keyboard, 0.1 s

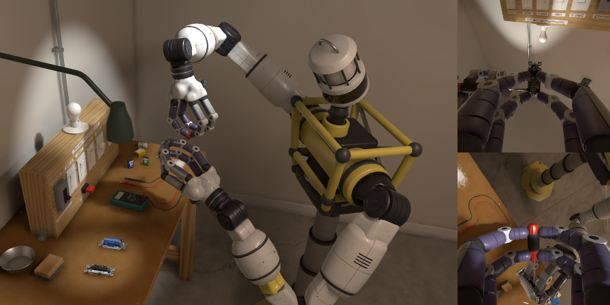R -60 893 1534, 24 96 -17, 76 -29 -57, 18, tips 30 -23 209, 29 21 209, -29 18 209, -29 -19 209. L -151 898 1406, -73 -37 57, -61 0 -79, 11, tips 30 18 232, 29 -19 234, -29 -19 235, -29 21 234. Camera 2171, 4 53 85, 100 -8 0

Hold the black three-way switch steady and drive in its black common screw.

R> d1 s1 k2 l4 x15 L> x11
